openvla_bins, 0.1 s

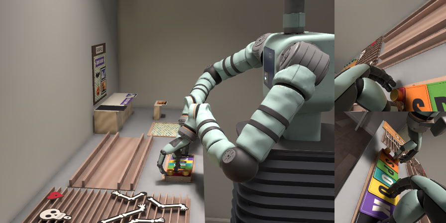R 54 166 1342, -6 98 19, -47 14 -87, 60, tips 13 2 104, 20 75 105, 6 74 105. L 9 189 1174, -2 96 26, 89 -10 45, 29, tips 12 -19 105, 20 -60 105, 5 -60 105. Base. Camera 505, 2 -97 -25

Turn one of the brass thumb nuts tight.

128 128 128 128 128 128 143 128 128 128 128 128 128 128 128 128 129 128 128 128 126 127 93 128 128 128 128 128 128 128 128 128 128 128 128
